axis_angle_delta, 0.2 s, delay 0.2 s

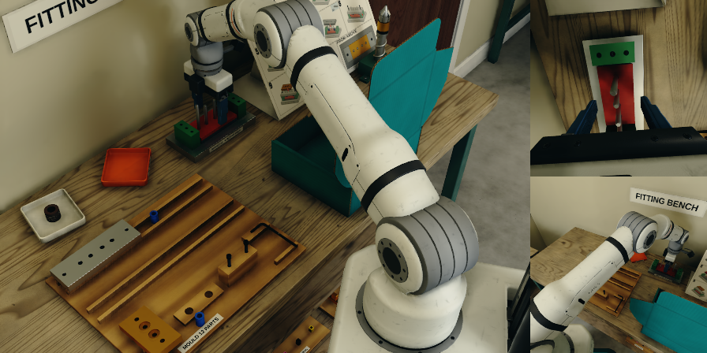R 545 -519 919, 1 0 -100, -87 49 0, 69. Base. Camera 137 646 1913, 17 -69 -70, -97 -23 0

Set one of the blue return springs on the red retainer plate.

position: 0.3 3.0 7.3; gripper: 3.2
base: 0.0 0.0 0.0
